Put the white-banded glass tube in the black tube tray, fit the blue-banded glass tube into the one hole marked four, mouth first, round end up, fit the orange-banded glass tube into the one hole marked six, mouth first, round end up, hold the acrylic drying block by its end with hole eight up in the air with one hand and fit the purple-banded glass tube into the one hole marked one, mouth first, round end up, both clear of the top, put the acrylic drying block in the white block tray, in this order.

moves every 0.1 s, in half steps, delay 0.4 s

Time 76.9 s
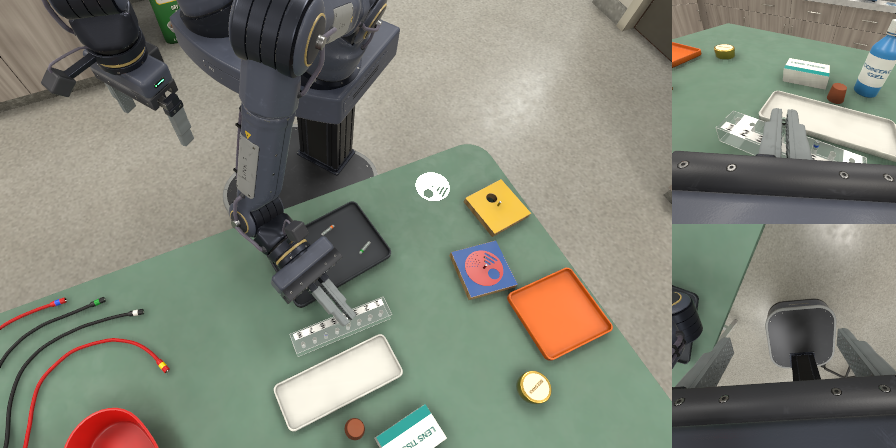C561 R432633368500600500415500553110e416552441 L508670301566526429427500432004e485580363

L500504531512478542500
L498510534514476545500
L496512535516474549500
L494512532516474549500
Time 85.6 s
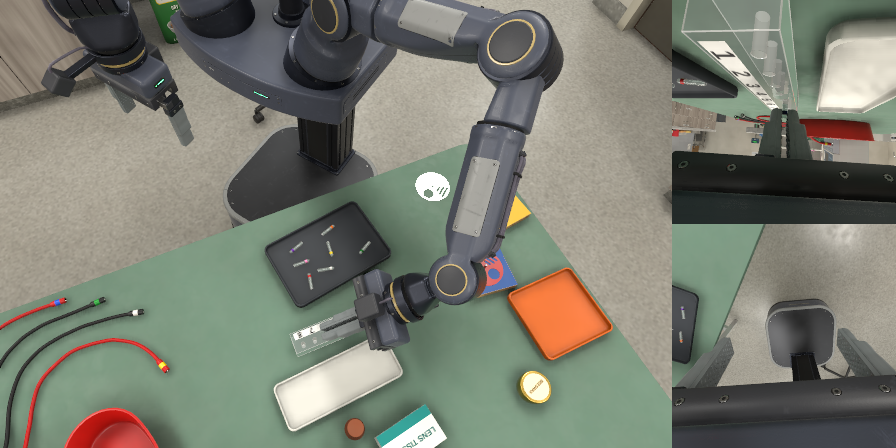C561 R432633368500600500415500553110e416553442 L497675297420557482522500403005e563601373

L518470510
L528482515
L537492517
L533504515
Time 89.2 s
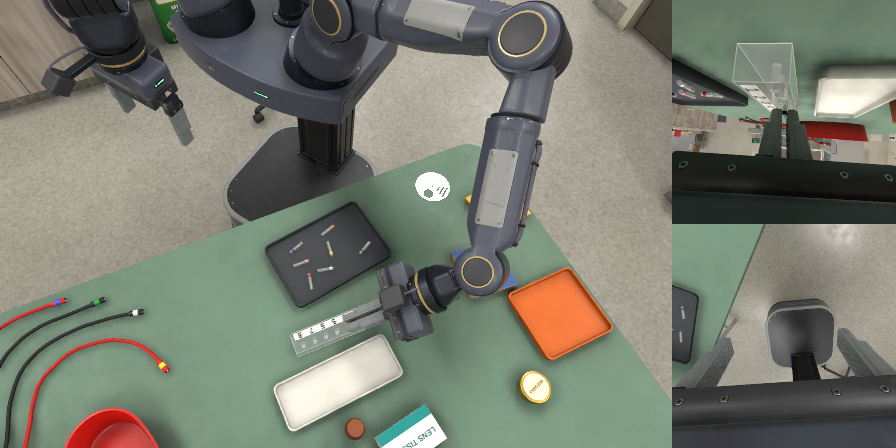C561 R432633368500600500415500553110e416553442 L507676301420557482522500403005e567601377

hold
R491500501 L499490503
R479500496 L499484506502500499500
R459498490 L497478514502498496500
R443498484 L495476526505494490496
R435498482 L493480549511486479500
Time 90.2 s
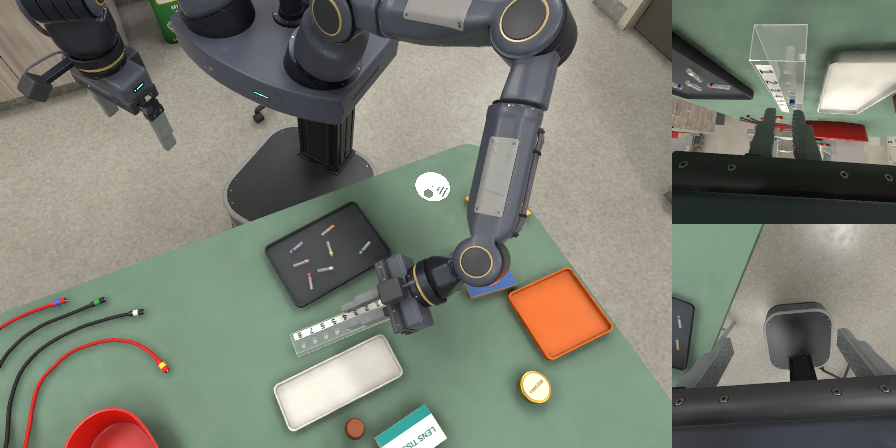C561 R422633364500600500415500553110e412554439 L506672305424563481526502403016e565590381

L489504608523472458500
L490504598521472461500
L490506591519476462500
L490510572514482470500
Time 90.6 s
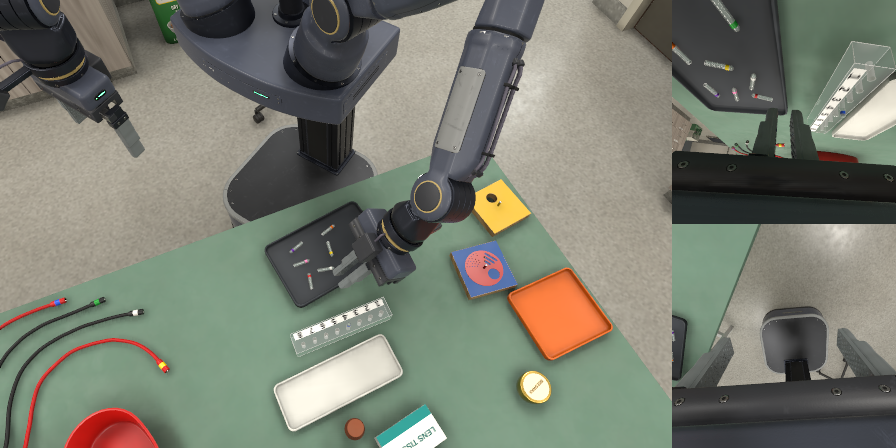C561 R414633362500600500415500553110e409556438 L503673325450584480545505411013e549565390

L494516548511486479500
L499522529507492489500
L498524513
L498518504
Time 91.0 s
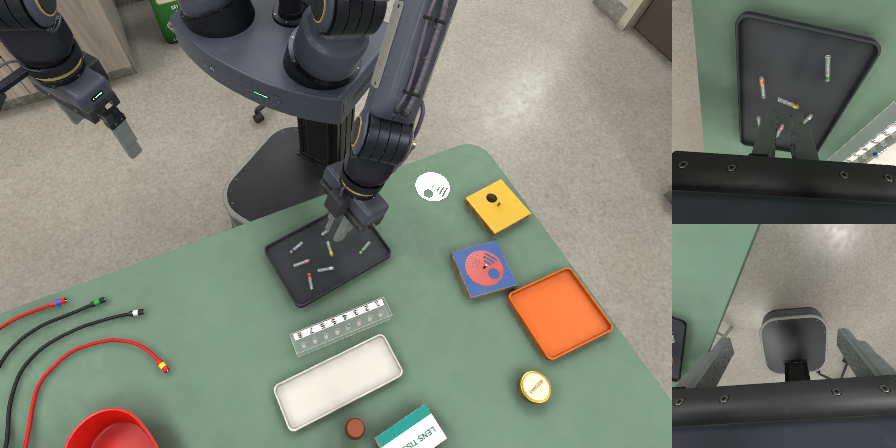C561 R414633362500600500415500553110e409556438 L501674345480597485563502422013e532553395

L499510503
hold
L499500503
hold
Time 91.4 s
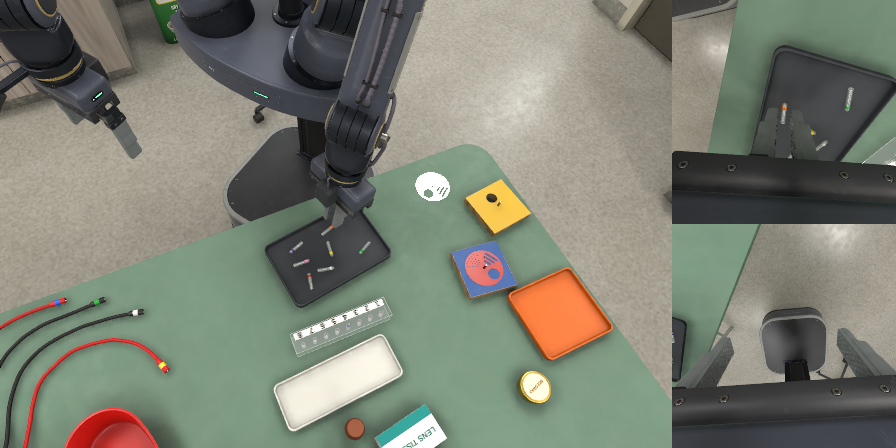C561 R414633362500600500415500553110e409556438 L500679350487598488567500426013e529554391

hold
hold
hold
hold
R499498506
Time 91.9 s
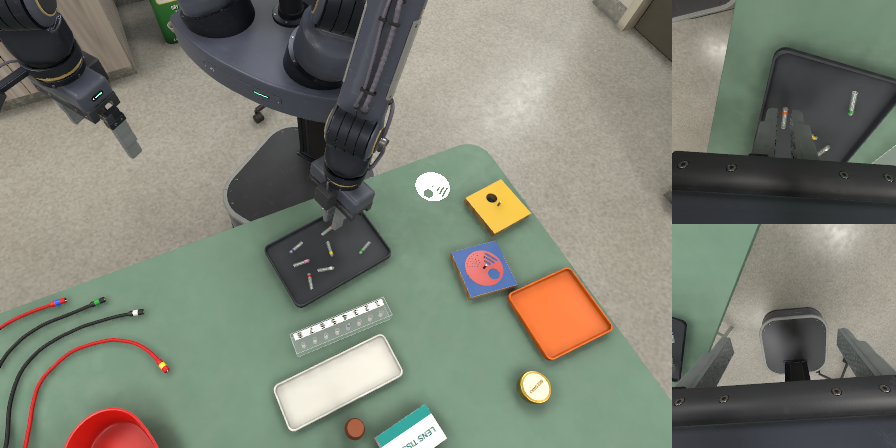C561 R414633362500600500415500553110e409556438 L500680350487598488567500425013e528554390

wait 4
L500502500
R499498503 L500508500
L500510500
L500508500
L499508503
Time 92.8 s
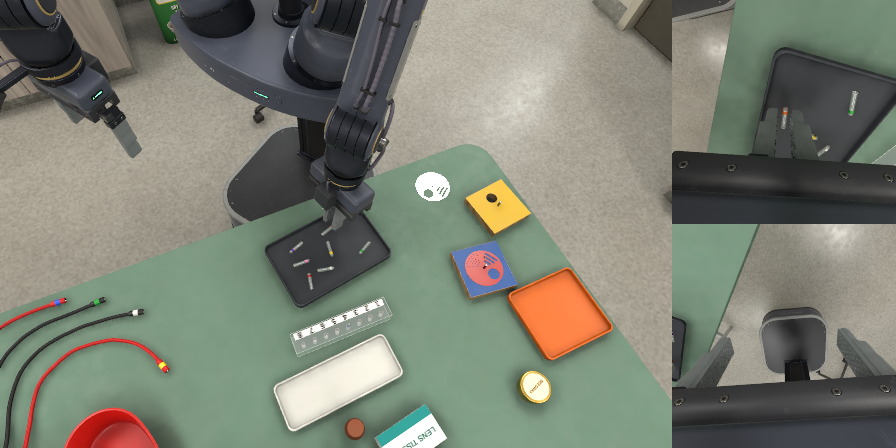C561 R413633362500600500415500553110e409556438 L500680350487598488567500425013e528554390

L499508503
L499508503
L499508503
L499498503
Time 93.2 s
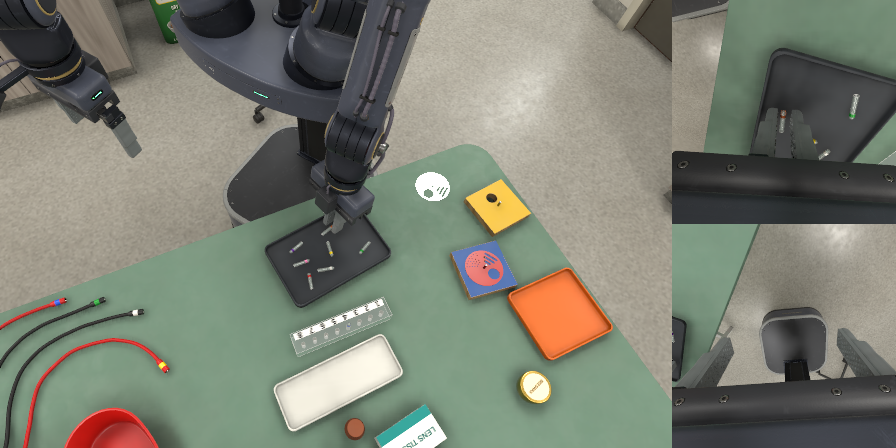C561 R413633362500600500415500553110e409556438 L500683349487598488567500426013e528556388

hold
hold
hold
hold
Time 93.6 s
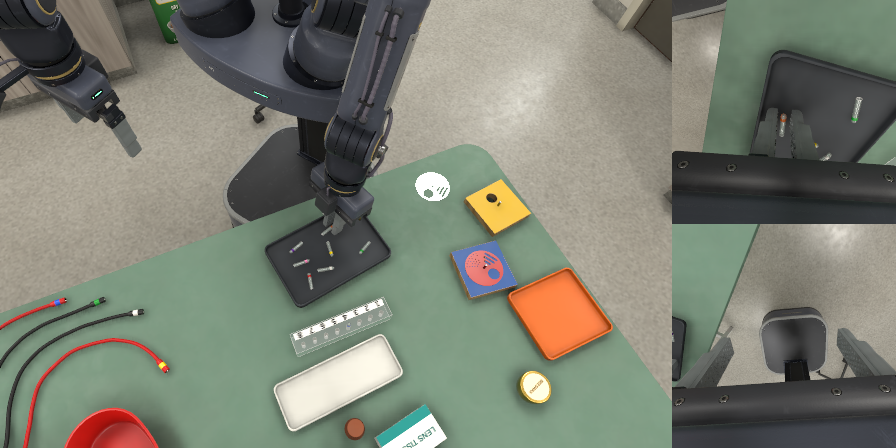C561 R413633362500600500415500553110e409556438 L500684350487598488567500426013e528556387

hold
L499498503500500500495
hold
L501498502500500500495
hold
L499498503500500500497
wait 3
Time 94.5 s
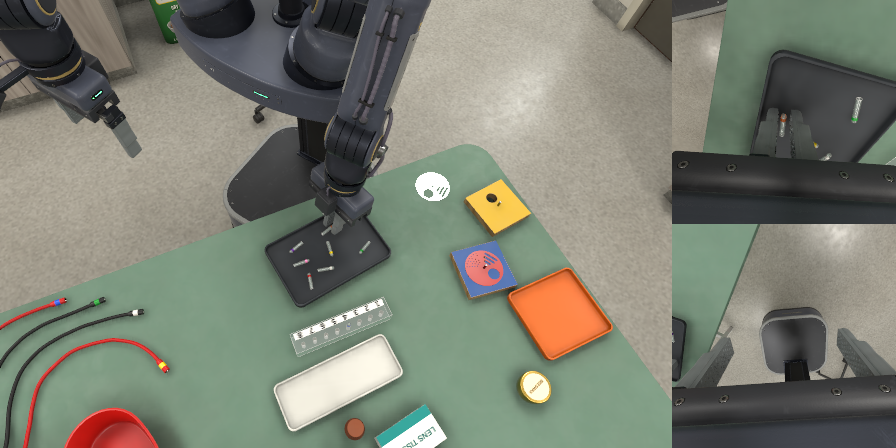C561 R413633362500600500415500553110e409556438 L501684349487598489567500425006e528556387

L499494503
L499490503
L499484503
L499476503
L500470500501502497500
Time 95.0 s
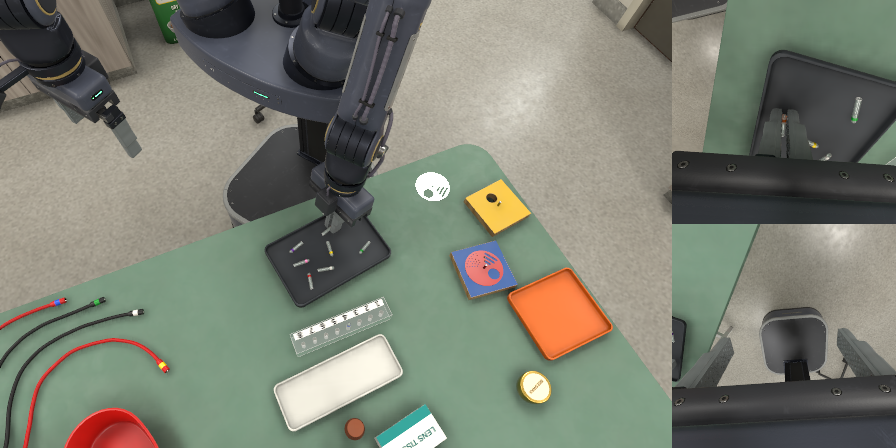C561 R413633362500600500415500553110e409556438 L500684350487599489567500425005e528556387

L500470496502504492500
L499476484504510483500
L499482472505514474500
L501488464507518463500
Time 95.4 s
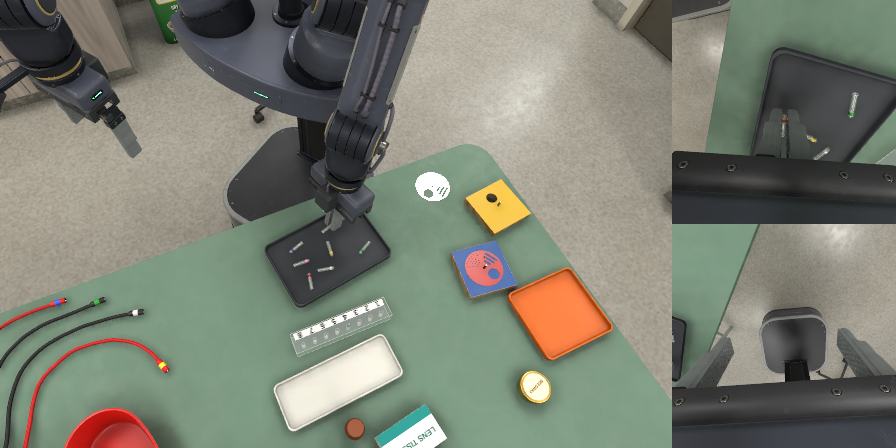C561 R413633362500600500415500553110e409556438 L501680350487599489567500425005e529554391

L502492457510522456500
L502492450510524452500
L502492450508524453500
L499490449507524451500
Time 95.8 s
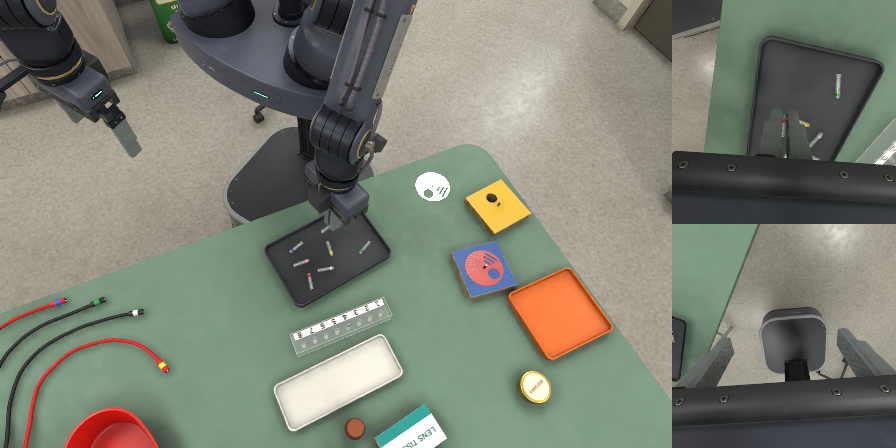C561 R413633362500600500415500553110e409556438 L501675345502600493560493420005e522554388

L499488449509524450500
L499488449510524452500
L501488448510524452500
L498488447510524452500
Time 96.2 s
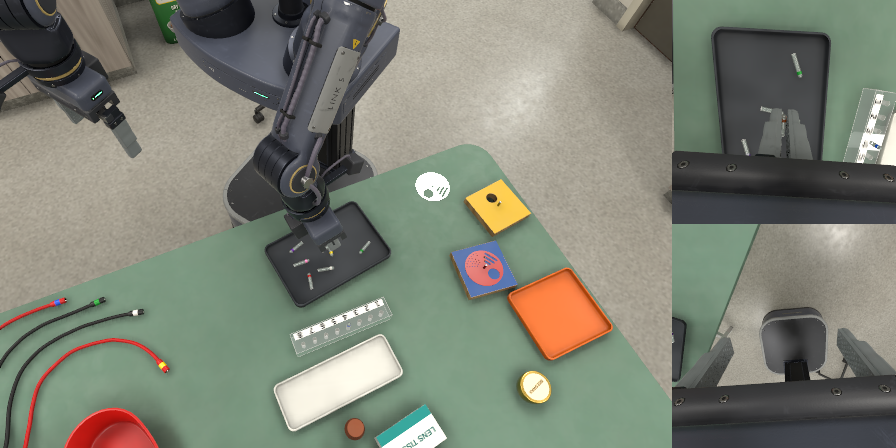C561 R413633362500600500415500553110e409556438 L501674333536593497539482410005e508561376

L498486447510526452500
L495486447510526452500
L495484447508524453500
L495484447508524453500
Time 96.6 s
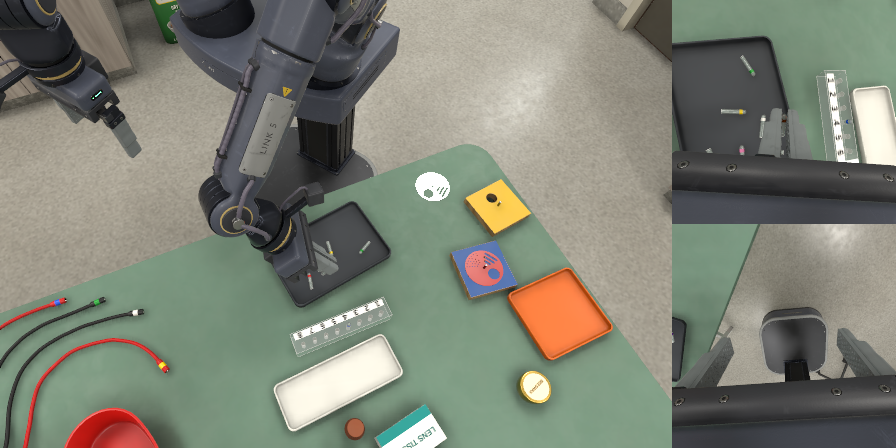C561 R413633362500600500415500553110e409556438 L501671320570571493512480403005e491572368

L495486447508526453500
L494490452507522458500
L495494461507518465500
L496502474504512476500
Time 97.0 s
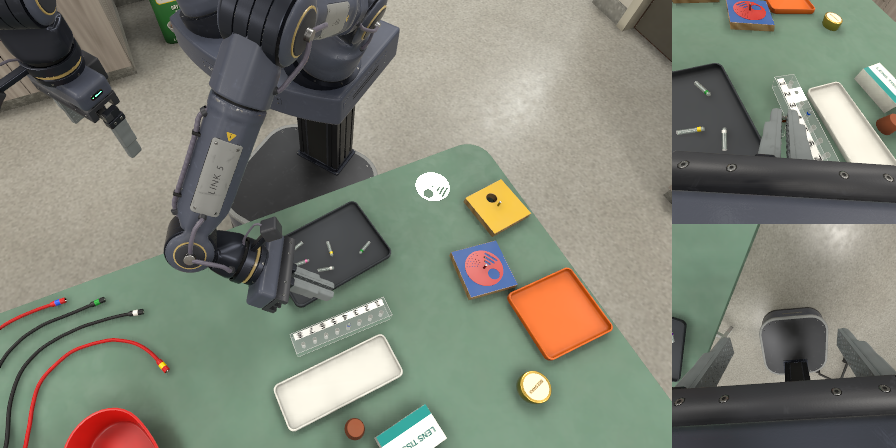C561 R413633362500600500415500553110e409556438 L500668307589543483487488402005e477586363

L496512486503508486500
L500516496
L502516499
L501512502
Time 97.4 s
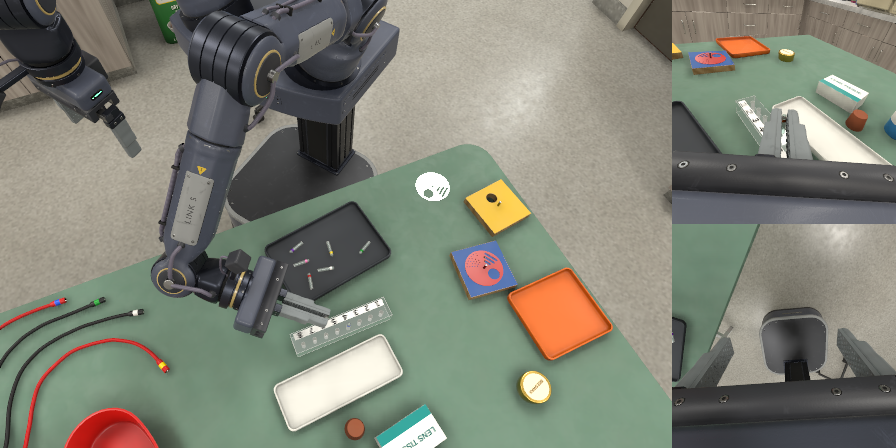C561 R413633362500600500415500553110e409556438 L499667299594521473473498404005e469598361

L499508503500500500500
hold
hold
hold
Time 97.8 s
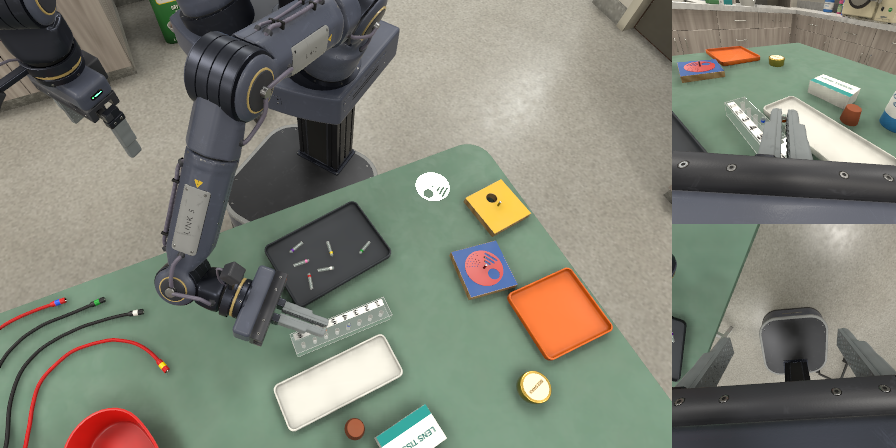C561 R413633362500600500415500553110e409556438 L498671297594517471470500405005e468602361

L502500503
hold
L501502502
L501504502
L502504503
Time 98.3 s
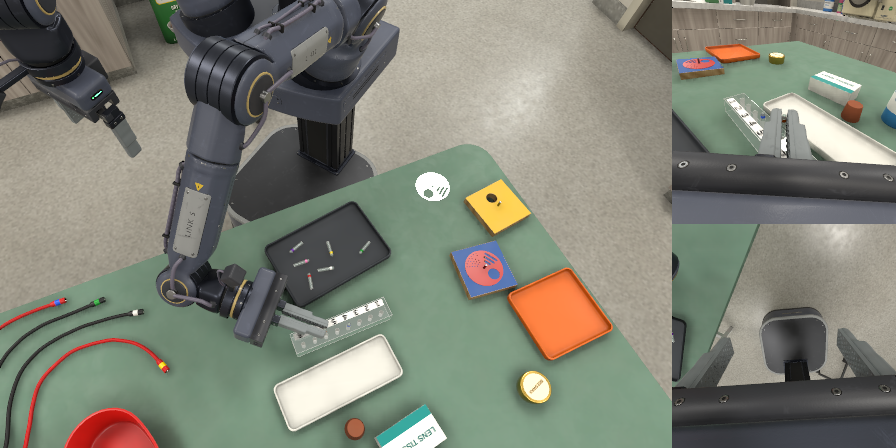C561 R413633362500600500415500553110e409556438 L498671297594517471470500405005e468602361

L502504503
L499504503
L499504503
L501506502
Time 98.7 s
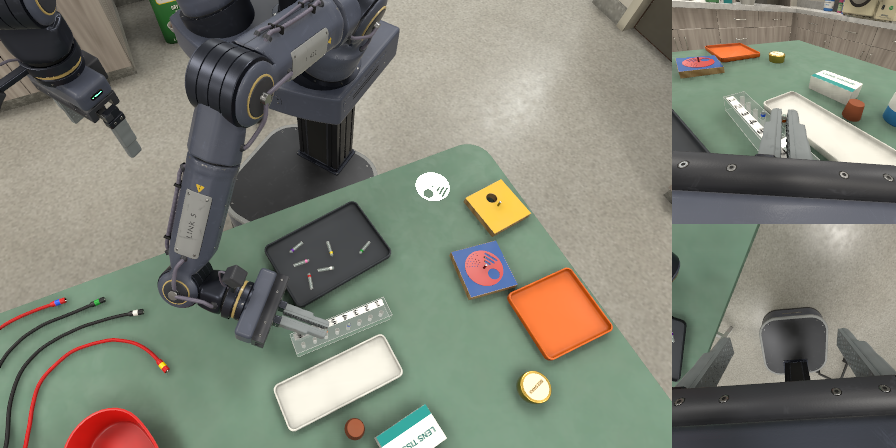C561 R413633362500600500415500553110e409556438 L499673297594517471470500405005e468603360

L501506502
L499508503
L499506503
L499506503
